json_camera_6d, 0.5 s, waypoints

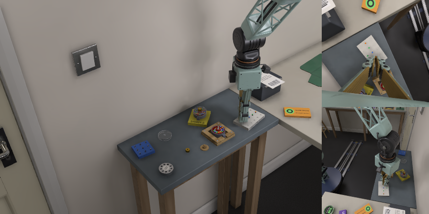R 320 36 1509, 7 80 60, 2 60 -80, 4. Camera 990, -7 -80 -60
{"arm": {"position": [0.320, 0.036, 1.509], "rotation": [0.997, -0.067, -0.027, 0.019, 0.598, -0.801], "gripper": 0.004}}

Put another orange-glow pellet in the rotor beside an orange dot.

{"arm": {"position": [0.274, 0.012, 1.470], "rotation": [0.993, 0.001, -0.119, -0.096, 0.603, -0.792], "gripper": 0.000}}
